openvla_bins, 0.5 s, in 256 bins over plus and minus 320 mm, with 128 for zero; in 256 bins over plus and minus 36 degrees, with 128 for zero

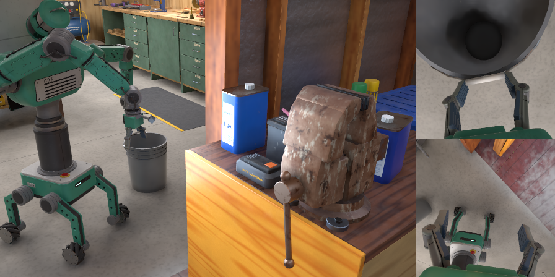R -317 21 1706, 0 92 39, -39 36 -85, 116. L -510 -44 2650, 15 96 24, -71 27 -64, 71. Base. Camera 1339, 0 -92 -39

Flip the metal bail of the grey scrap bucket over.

128 128 128 128 128 128 255 127 143 135 122 130 124 156 128 128 128
